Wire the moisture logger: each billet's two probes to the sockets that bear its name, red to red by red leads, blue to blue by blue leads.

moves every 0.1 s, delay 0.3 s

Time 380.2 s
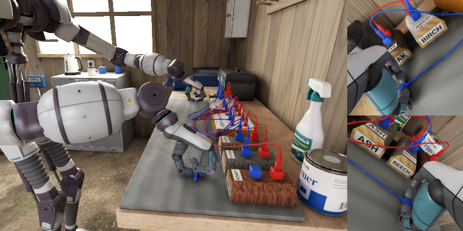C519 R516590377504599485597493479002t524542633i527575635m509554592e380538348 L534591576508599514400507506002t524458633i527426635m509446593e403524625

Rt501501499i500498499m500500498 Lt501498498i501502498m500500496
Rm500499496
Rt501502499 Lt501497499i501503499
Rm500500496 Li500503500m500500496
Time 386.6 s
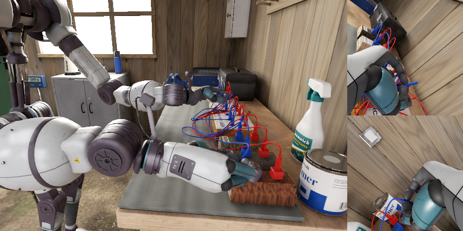C519 R535557342581529552554500416000t524546633i527571636m509556578e364556357 L561561473595523479478500402000t525453633i530430636m509444578e415562526

L500507500t502486493i503514492m500499498
L500506497t502489495i502512494m500499499
L499503493
L499500490m500501501e504496495
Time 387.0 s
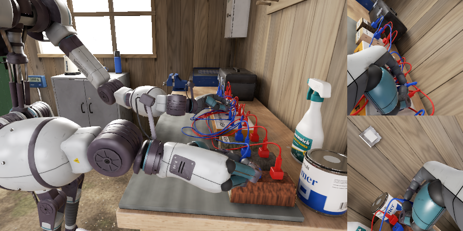C519 R535556342581529552554500416000t524546633i527571636m509556578e364556357 L562569472595521478477501403000t524453633i527430636m509444577e415562525

Rt501508496i502489493 L499500488e506494496
L500500488e507494496
L501501489e507494496
L502500491e508493498
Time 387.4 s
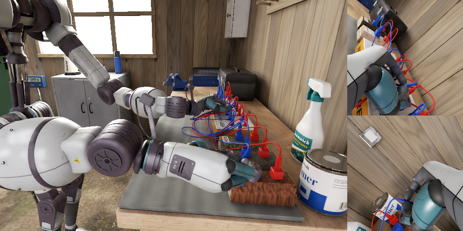C519 R535557342581529552554500416000t524546633i527571636m509556578e364556357 L561569468595521478477501403000t524454634i527430637m509444577e416561523

L502499494499500500500t502487493i503513492m500500501e508493500
L503500496t503485492i503516491e508493501
L505499500t503483490i503518488
L506499505t503481489i503521487
